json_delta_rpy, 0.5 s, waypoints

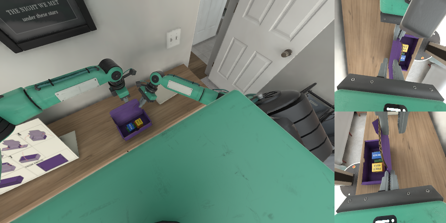R 546 -111 119, -1 68 -74, 99 9 7, 3. L 557 -49 208, 1 1 -100, -100 -4 -1, 15. Base. Camera 112 -38 766, 41 -26 -87, -53 -85 0

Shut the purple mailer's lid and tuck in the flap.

{"right": {"position": {"x": 0.1, "y": 0.0, "z": -4.7}, "rotation": {"roll": -0.5, "pitch": -0.1, "yaw": 0.0}, "grip": 0.00}, "left": {"position": {"x": -26.1, "y": -0.1, "z": -32.0}, "rotation": {"roll": -0.2, "pitch": 0.2, "yaw": -0.1}, "grip": 0.36}, "base": {"forward": 0.0, "left": 0.1, "turn_left": 0.0}}
